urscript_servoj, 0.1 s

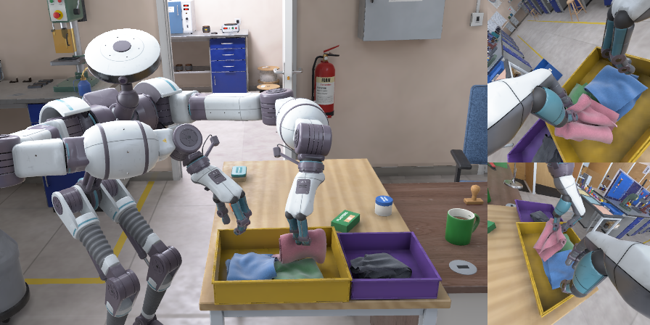R joints 144 49 -102 119 65 -69 86, 741 -104 135, 2 17 -99, 99 -10 0, 38, tips 21 29 153, 30 87 154, 6 88 154. L joints 132 19 -91 65 102 -66 -25, 919 -38 123, 1 16 -99, -38 92 15, 4, tips 27 -40 155, 29 -65 155, 6 -63 154. Torso joints 277. Base. Camera 1523 -931 757, -62 69 -37, 75 66 -3
servoj([2.5110, 0.8516, -1.7880, 2.0834, 1.1292, -1.2114, 1.5050]) # right
rq_move(173) # right
set_thumb([0.021, 0.029, 0.153]) # right
set_index([0.030, 0.087, 0.154]) # right
set_middle([0.006, 0.088, 0.154]) # right
servoj([2.3048, 0.3291, -1.5809, 1.1287, 1.7877, -1.1474, -0.4329]) # left
rq_move(247) # left
set_thumb([0.027, -0.040, 0.155]) # left
set_index([0.029, -0.065, 0.155]) # left
set_middle([0.006, -0.063, 0.154]) # left
set_torso([0.277])
set_base([0.000, 0.000, 0.0000])

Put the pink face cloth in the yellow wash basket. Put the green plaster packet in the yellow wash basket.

set_thumb([0.022, 0.029, 0.153]) # right
set_index([0.029, 0.088, 0.154]) # right
servoj([2.2855, 0.3063, -1.5671, 1.0917, 1.7910, -1.1402, -0.4988]) # left
rq_move(255) # left
set_thumb([0.025, -0.075, 0.141]) # left
set_index([0.029, -0.042, 0.146]) # left
set_middle([0.007, -0.057, 0.150]) # left
set_base([0.000, 0.000, 0.0001])
